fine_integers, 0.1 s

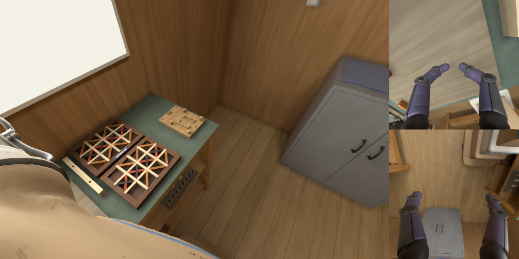R 263 -374 344, 0 0 -100, 0 100 0, 126, tips 0 -74 146, 0 74 147. L -23 488 57, -2 1 -100, 88 -47 -2, 18, tips 0 17 146, 0 -17 147. Base. Head 31 49. Camera 80 42 691, 56 34 -75, 52 -85 0
26334,-37431,34351,-4,-31400,-20,12610,0,-7438,14612,0,7363,14674,-2334,48770,5701,-26808,-16028,175,1762,0,1734,14622,0,-1688,14671,0,0,0,5487,8511

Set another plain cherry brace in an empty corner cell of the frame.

26344,-37430,34349,-3,-31412,-23,12610,0,-7436,14613,0,7360,14675,-7029,50924,5685,-26381,-16887,66,1733,0,1732,14617,0,-1683,14676,19,-1,-5,5478,8511
